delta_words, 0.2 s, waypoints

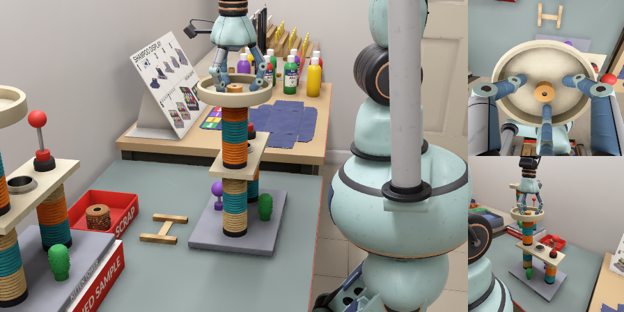R -2 325 1109, 0 100 0, 59 0 81, 65, tips 0 -43 146, 33 19 145, -34 22 146. Base. Camera 706, 0 40 92, 100 0 0

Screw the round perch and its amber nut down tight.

R down 4 tipaway 0 close 1t500504499i496497500m503494500 B500500500
